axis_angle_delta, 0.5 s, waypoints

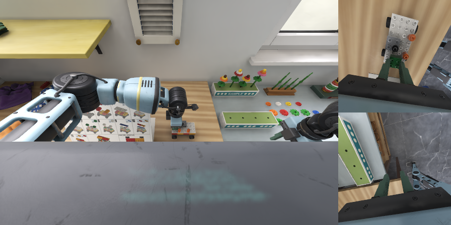R 261 -437 173, 0 1 -100, -100 -1 0, 30. L 386 -30 89, 0 0 -100, -100 0 0, 25. Base. Head 0 57. Camera 115 0 623, 55 0 -84, 0 -100 0

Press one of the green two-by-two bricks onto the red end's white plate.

right position: 0.0 0.0 0.0; rotation: -0.38 0.34 -0.86 0.9
left position: 0.0 0.1 -0.2; rotation: 0.17 -0.62 0.77 0.7; gripper: 1.0
base: 0.0 0.0 0.0
head: 0.1 -0.1
